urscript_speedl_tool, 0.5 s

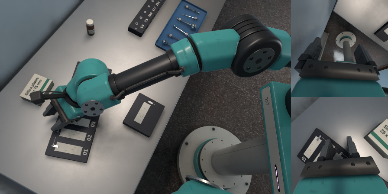R -161 635 172, -58 70 -41, -58 0 82, 40. L 77 455 -102, 0 100 0, 10 0 99, 94. Camera 678, 16 91 38, 99 -17 0

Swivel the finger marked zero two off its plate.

speedl(in_tool([-0.004, 0.000, -0.027, 0.00, 0.00, 0.00]), a=5) # right
rq_move(147) # right
speedl(in_tool([0.000, 0.000, 0.000, 0.00, 0.00, 0.00]), a=5) # left
rq_move(0) # left
